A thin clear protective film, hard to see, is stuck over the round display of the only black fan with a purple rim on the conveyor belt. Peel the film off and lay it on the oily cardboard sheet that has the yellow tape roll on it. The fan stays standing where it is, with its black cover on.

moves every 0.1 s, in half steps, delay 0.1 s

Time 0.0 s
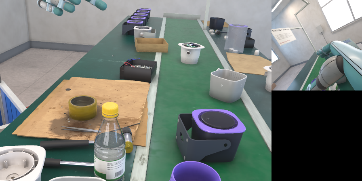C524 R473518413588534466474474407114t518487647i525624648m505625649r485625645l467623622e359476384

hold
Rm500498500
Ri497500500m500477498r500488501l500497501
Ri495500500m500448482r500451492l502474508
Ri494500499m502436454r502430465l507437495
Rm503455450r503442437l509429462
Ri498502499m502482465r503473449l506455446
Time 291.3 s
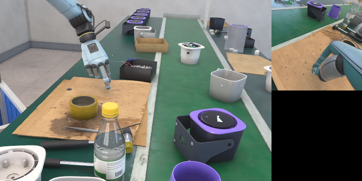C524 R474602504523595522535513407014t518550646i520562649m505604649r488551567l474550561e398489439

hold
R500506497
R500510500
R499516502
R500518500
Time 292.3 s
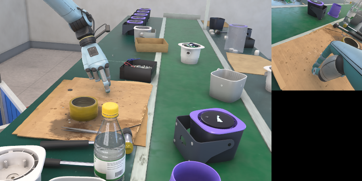C524 R474606505523595521535512407014t518551646i520562649m505604649r488551567l474550561e399490441

R500516500
R500500500m499498501
Rm498497502
Rm498496503
Rm498495502
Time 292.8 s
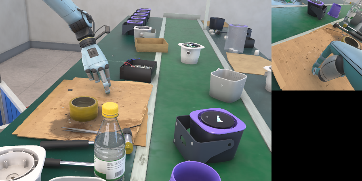C524 R474606505524595521535512407014t518551646i520562649m505602649r488551567l474550561e399491441

hold
Rm499498499
Rm501501498
Rm501503499
Rm502506499
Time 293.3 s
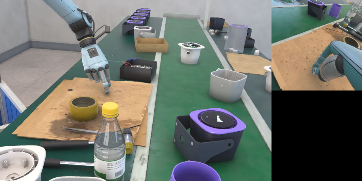C524 R474607505523595521535512407012t518551646i520562649m504599649r488551567l474550561e399491441

Rm503508499
Rm502509500
Rm501505501
Rm498499502
Rm496494502
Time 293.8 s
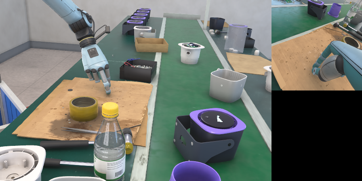C524 R474606505523595521535512407016t518551646i520562649m507608649r488551567l474550561e399491441

hold
Rm499494499
Rm500494498
Rm501495497
Rm502498499
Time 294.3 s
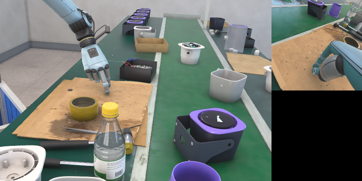C524 R474607505523595521535512407012t518551646i520562649m504599648r488551567l474550561e399491441

Rt503521491i505476488m501503501
Rt495478501i498510501
Rt494465502m499503501
Rt491449502i499511501m499503501
Rt494457499i499511500m499504501
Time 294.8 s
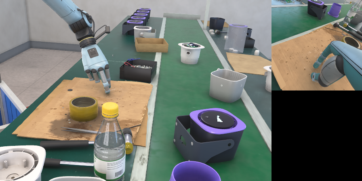C524 R474607505523595521535512407040t513527648i519569650m505601649r488551567l474550561e399491441

Rt497468496i499512500m499506501
Rt498483496i498515501m499506501
Rt499495499i498514501
Rt499502500m500504501
Rt499505501m501502500
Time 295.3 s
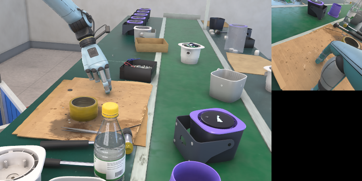C524 R474606505523595521535512407091t508488645i516589650m504604649r488551567l474550561e399491441

Rt500504501m501500500
Rm501498500
Rm501497500
Rm501495499
Rm500494499
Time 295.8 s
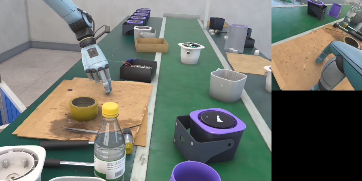C524 R474606505523595521535512407087t507492646i516590650m505603649r488551567l474550561e399491441

R500500500
Rt500502500i503504499m499499500
Ri505505499m500501500
Rt500502501i506504500
Ri504502500
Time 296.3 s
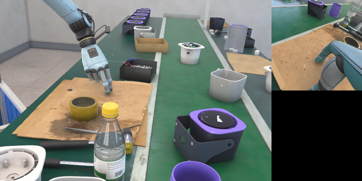C524 R474606505523595521535512407085t508494647i521593649m505601649r488551567l474550561e399491441

Ri503501500
hold
Rt500501500
hold
hold
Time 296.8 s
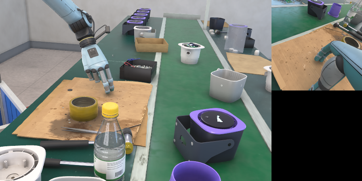C524 R474606505523595521535512407085t508496647i524595649m505602649r488551567l474550561e399491441

hold
hold
hold
R500488500
R500474500
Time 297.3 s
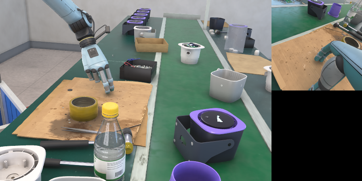C524 R474606505523595521535512407084t508496647i524595649m505602649r488551567l474550561e399491441

R500450500
R501432498
R504408495
R506392492
R511386486
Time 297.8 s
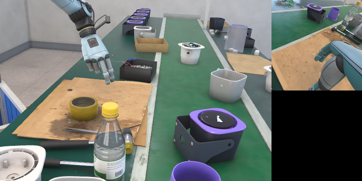C524 R474594504523595521535512407084t508496647i524595649m505602649r488551567l474550561e397488437

R514392481
R512424484
R507456490
hold
hold
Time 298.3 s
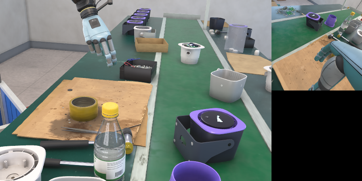C524 R477578502523595521535512407084t508496647i524595649m505602649r488551567l474550561e394483431

hold
hold
hold
hold
hold
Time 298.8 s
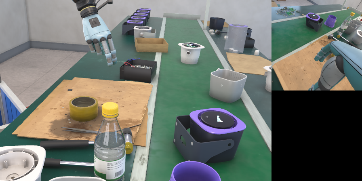C524 R477578502523595521535512407084t508496647i524595649m505602649r488551567l474550561e394483430

hold
hold
hold
hold
hold
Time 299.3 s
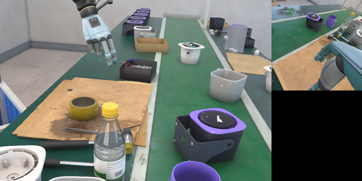C524 R477578502523595521535512407084t508496647i524595649m505602649r488551567l474550561e394483430

hold
hold
hold
hold
hold
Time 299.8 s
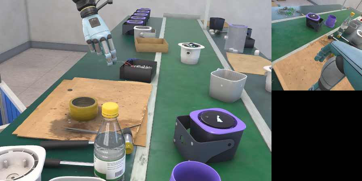C524 R477578502523595521535512407084t508496647i524595649m505602649r488551567l474550561e394483430

hold
hold
hold
hold
hold
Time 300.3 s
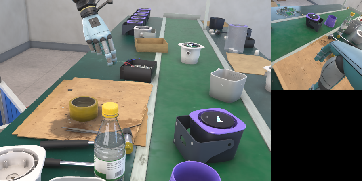C524 R477578502523595521535512407084t508496647i524595649m505602649r488551567l474550561e394483430

hold
hold
hold
hold
hold
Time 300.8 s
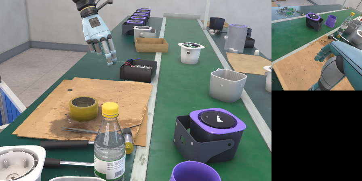C524 R477578502523595521535512407084t508496647i524595649m505602649r488551567l474550561e394483430

hold
hold
hold
hold
hold
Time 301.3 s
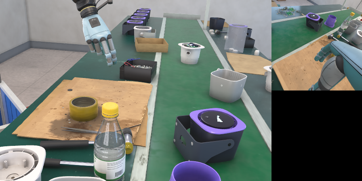C524 R477578502523595521535512407084t508496647i524595649m505602649r488551567l474550561e394483430

hold
hold
hold
hold
hold
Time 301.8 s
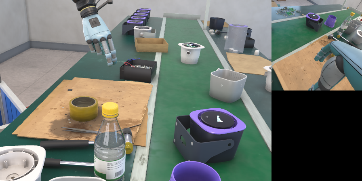C524 R477578502523595521535512407084t508496647i524595649m505602649r488551567l474550561e394483430

hold
hold
hold
hold
hold
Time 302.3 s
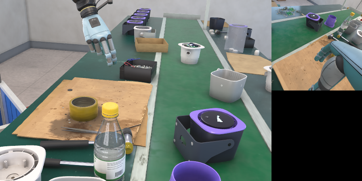C524 R477578502523595521535512407084t508496647i524595649m505602649r488551567l474550561e394483430

hold
hold
hold
hold
hold
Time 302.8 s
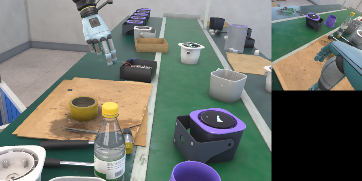C524 R477578502523595521535512407084t508496647i524595649m505602649r488551567l474550561e394483430

hold
hold
hold
hold
hold
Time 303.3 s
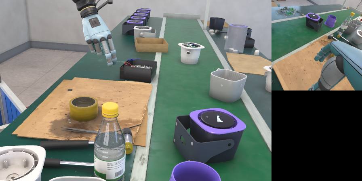C524 R477578502523595521535512407084t508496647i524595649m505602649r488551567l474550561e394483430

hold
hold
hold
hold
hold
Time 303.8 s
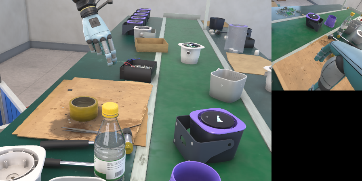C524 R477578502523595521535512407084t508496647i524595649m505602649r488551567l474550561e394483430

hold
hold
hold
hold
hold
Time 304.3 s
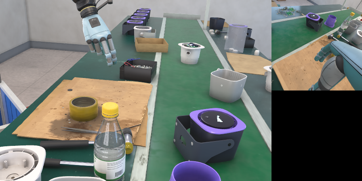C524 R477578502523595521535512407084t508496647i524595649m505602649r488551567l474550561e394483430

hold
hold
hold
Rt501500500i501501500
Rt522510503i501512500m500505501r500500501
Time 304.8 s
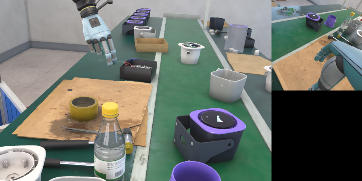C524 R477578502523595521535512407084t508496647i525595649m505602649r488551567l474550561e394483430

Rt559539498i503538493m500526502r500494516l501497506
Rt574570478i505557480m500550494r498512558l499499535
Rt552591454i505555472m500560482r492570573l489535561
Rt502590444i503531480m500545478r491624530l477591539
Ri502514489m500523484r493607488l480590508
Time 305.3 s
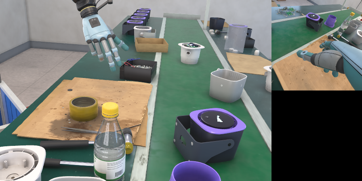C524 R477578502523595521535512407063t591580617i530659627m505662639r484589642l471564615e394483430

Rt484524484i501508492m500512489r499544482l488554483
Rt493502501i497493507m500498502r500506495l499514490
Rt496485511i489457528m499452522r501476515l500497502
Rt486468514i489418533m500394507r505417513l506454516
Rt473454508i495407517m503389461r508390472l516415494
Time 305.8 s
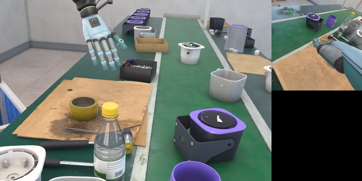C524 R477578502523595521535512407014t567611600i523640641m504645645r480649634l454635611e394483430

Rt463450494i499439502m504432440r507417441l518421463
Rr503469446l505457450
Rt486482493i499494498m500499487r501496477l506490469
Rt494495497i500497499m500499496r500500493l504500489
Rt496497498i501494498l502500497
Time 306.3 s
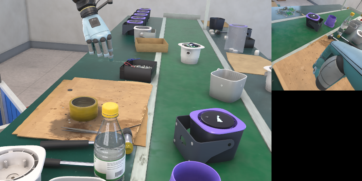C524 R477578502523595521535512407000t529555597i520563650m507553590r488548581l472546573e394483430

R501496498500502500500m500499499
R511484486496506502500i501495499l500500499
R524468471493512502500i500496499
R544452451489520504500i500499500
R559442434485526506500
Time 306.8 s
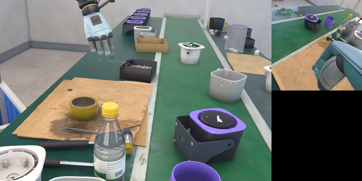C524 R479575499523595518531511406000t525553595i521556648m507552588r488548579l473546571e394483430

R572442421484528508500
R578446413484528508500i500501500
R580454410485526506500
R582458407484524505500
R584466405484524505500
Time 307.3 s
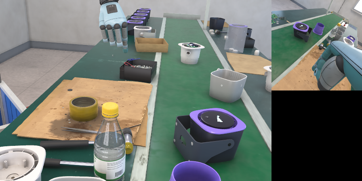C524 R493564482520598505513503401000t525553595i521555647m507552589r488548579l473546571e401483431

R585472404484524505500
R585478404485524506500
R586484402486524505500
R588488403486524505500
R589494402486522505500
